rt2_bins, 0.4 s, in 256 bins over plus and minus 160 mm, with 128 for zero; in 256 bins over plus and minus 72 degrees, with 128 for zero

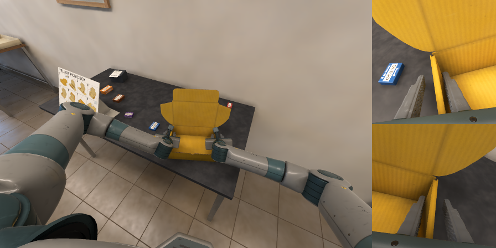R 710 -14 31, 81 7 -58, 19 -97 15, 38. L 658 261 32, 79 20 -57, 14 -98 -14, 38. Base. Head 15 46. Camera 130 21 710, 67 18 -72, 26 -97 0

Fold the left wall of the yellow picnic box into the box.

0 128 128 128 128 128 128 183 128 128 128 128 128 128 183 128 128 128 128 128
